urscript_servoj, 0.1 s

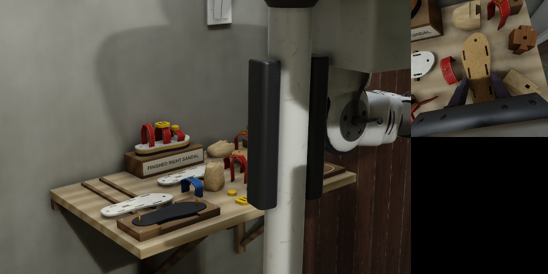R joints 78 78 -87 95 -104 67 2, 803 -244 871, 44 10 -89, 25 -97 1, 48. Torso joints 650. Base. Camera -418 518 1328, 86 -43 -27, -45 -89 -3
servoj([1.3556, 1.3529, -1.5247, 1.6551, -1.8126, 1.1621, 0.0425])
rq_move(143)
set_torso([0.650])
set_base([0.000, 0.000, 0.0000])

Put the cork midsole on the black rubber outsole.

servoj([1.3594, 1.4127, -1.4778, 1.7218, -1.7910, 1.2191, 0.1494])
rq_move(154)
set_base([0.000, 0.000, -0.0001])
